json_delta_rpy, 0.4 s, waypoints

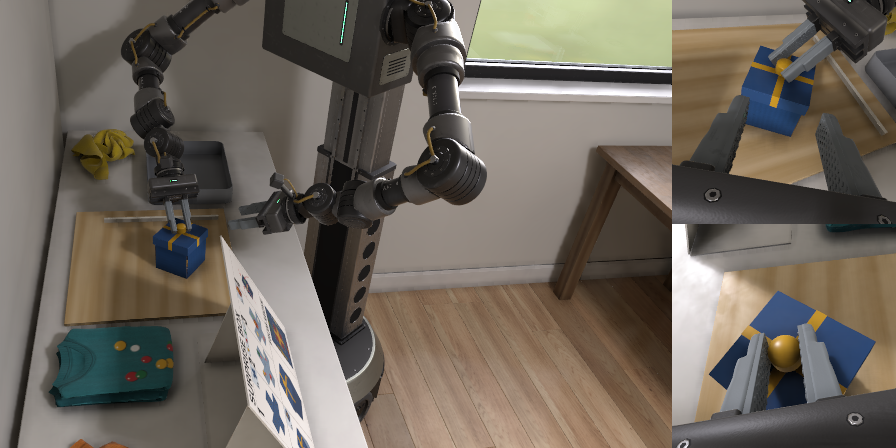R 498 -33 120, 34 73 -59, 91 -42 -1, 23. L 437 96 192, 39 -81 -44, -90 -43 0, 52. Base. Camera 1304 975 1040, -68 -48 -56, -65 75 14

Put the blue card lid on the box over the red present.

{"right": {"position": {"x": 0.3, "y": 2.0, "z": -7.0}, "rotation": {"roll": -0.1, "pitch": 0.1, "yaw": 0.0}, "grip": 0.15}, "left": {"position": {"x": 0.2, "y": 0.4, "z": -0.1}}, "base": {"forward": 0.1, "left": 0.0, "turn_left": 0.0}}
